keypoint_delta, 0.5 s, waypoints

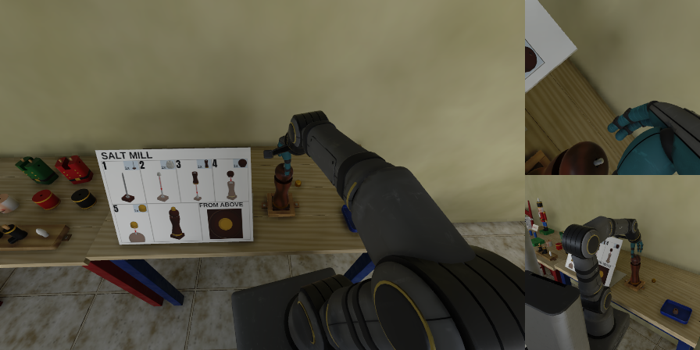R 64 429 439, 0 100 0, -11 0 99, 67, tips 13 0 105, 20 79 106, 5 79 105. Base. Camera 1446, 0 74 67, 100 0 0

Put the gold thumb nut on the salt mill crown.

R530480540509500508491500492t500503500i500499500m500496500 B500500500
